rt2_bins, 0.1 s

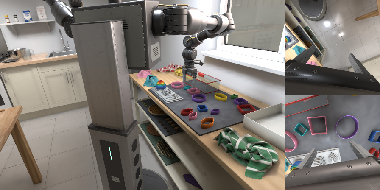R 492 -258 121, 1 0 -100, -73 -68 0, 108. L 380 507 499, 0 0 -100, 0 100 0, 110. Base. Camera -730 -452 589, 83 38 -40, 39 -92 -8

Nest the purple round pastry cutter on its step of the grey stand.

0 124 114 121 128 128 128 5 128 128 128 128 128 128 0 128 128 128
